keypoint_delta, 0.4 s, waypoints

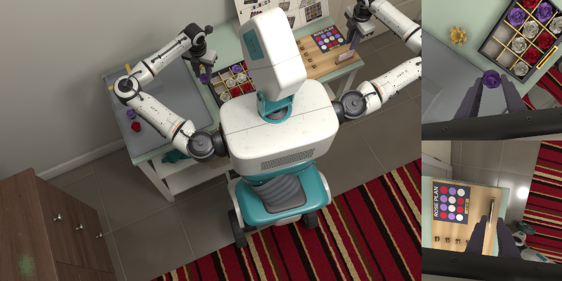R 432 1333 972, 0 100 0, 39 0 -92, 22. L -171 1315 849, 0 100 -1, 93 0 -38, 40. Base. Camera 1461, -10 92 39, 99 11 0

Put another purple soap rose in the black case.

R500500500500500500500500500 L584528571497499503506499499 B500500500
